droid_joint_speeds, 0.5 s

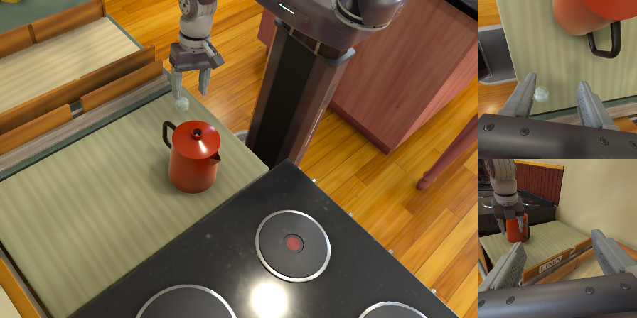R joints 88 77 -8 118 -131 -81 155, 233 -351 283, 71 70 -7, 68 -66 33, 94. L joints -47 34 53 82 -47 16 -15, 321 -27 140, 15 14 -98, 94 -33 9, 58. Torso joints 888. Base. Camera 835 505 930, -48 -32 -81, -71 69 15

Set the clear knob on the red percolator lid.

[0.00, 0.00, 0.00, 0.00, 0.00, 0.00, 0.00, 0.00, -0.10, 0.44, -0.40, 0.06, 0.87, -0.22, -0.11, 0.38, 0.000, 0.000, 0.000, 0.000]
